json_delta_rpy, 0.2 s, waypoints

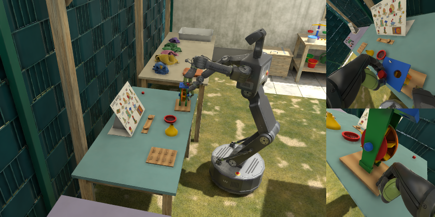R 528 147 27, -14 28 -95, 67 74 12, 0, tips 21 44 81, 19 42 122, 6 44 75, -10 40 66, -22 38 60. L 504 223 228, 0 0 -100, -9 -100 0, 19, tips 16 -29 124, 24 -64 125, 6 -63 125, -10 -40 61, -21 -40 55. Base. Camera -572 2114 1282, 49 -70 -52, -81 -59 2

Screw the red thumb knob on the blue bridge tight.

{"right": {"position": {"x": -5.9, "y": -4.9, "z": -12.8}, "rotation": {"roll": -0.5, "pitch": 0.7, "yaw": 0.2}, "thumb": {"thumb_x": 0.0, "thumb_y": 0.1, "thumb_z": 0.1}, "index": {"index_x": 1.0, "index_y": -7.0, "index_z": -3.5}, "middle": {"middle_x": 0.0, "middle_y": 0.0, "middle_z": -0.1}, "ring": {"ring_x": 0.0, "ring_y": 0.0, "ring_z": -0.1}, "little": {"little_x": -0.1, "little_y": 0.0, "little_z": 0.4}}, "left": {"position": {"x": 0.6, "y": 1.0, "z": 0.0}, "rotation": {"roll": -0.1, "pitch": 0.0, "yaw": -39.6}, "grip": 0.05, "thumb": {"thumb_x": -0.1, "thumb_y": -15.9, "thumb_z": -5.0}, "index": {"index_x": -1.4, "index_y": 8.9, "index_z": -2.9}, "middle": {"middle_x": 0.0, "middle_y": 6.2, "middle_z": -2.4}, "ring": {"ring_x": 0.0, "ring_y": -1.3, "ring_z": -3.5}, "little": {"little_x": 0.0, "little_y": 0.1, "little_z": -1.8}}, "base": {"forward": 0.3, "left": -0.6, "turn_left": 0.0}}
